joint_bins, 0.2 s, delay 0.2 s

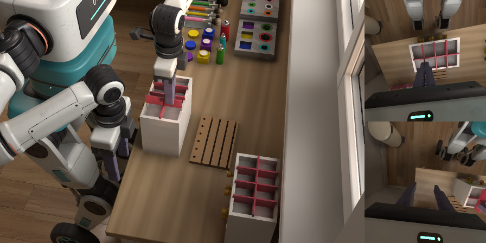R joints 106 81 -91 130 -78 100 -135, 321 -330 227, 0 0 -100, -9 100 0, 60. L joints 100 1 -91 94 -81 89 -82, 360 -73 200, 0 0 -100, -9 100 0, 3. Torso joints 346. Base. Camera 638 -865 1090, -19 62 -76, 95 30 0

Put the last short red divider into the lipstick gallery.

128 128 128 128 128 128 128 120 127 128 127 128 127 127 128 0 128 128 128 128
